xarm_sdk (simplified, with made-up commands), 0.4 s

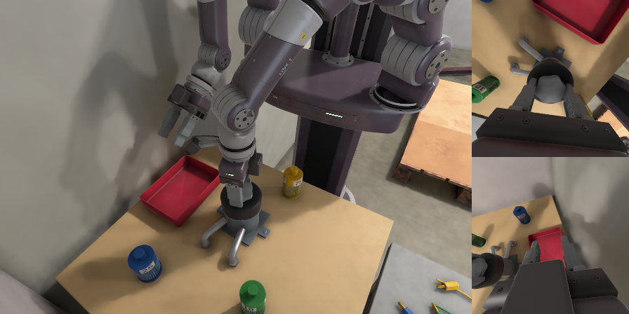R 419 -242 180, 78 -11 -62, -14 -99 0, 44. L 439 -32 127, -1 0 -100, -97 -25 1, 54. Base. Camera 758 195 625, -57 -42 -71, -54 84 -5
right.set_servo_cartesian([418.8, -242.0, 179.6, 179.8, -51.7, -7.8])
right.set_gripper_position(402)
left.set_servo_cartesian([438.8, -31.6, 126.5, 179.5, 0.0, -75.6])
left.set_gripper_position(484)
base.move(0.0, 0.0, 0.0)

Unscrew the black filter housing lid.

right.set_servo_cartesian([418.7, -241.6, 179.8, 179.7, -51.7, -7.7])
left.set_servo_cartesian([438.6, -30.5, 127.8, 180.0, -0.5, -76.9])
left.set_gripper_position(638)
base.move(-0.2, 0.0, 0.0)
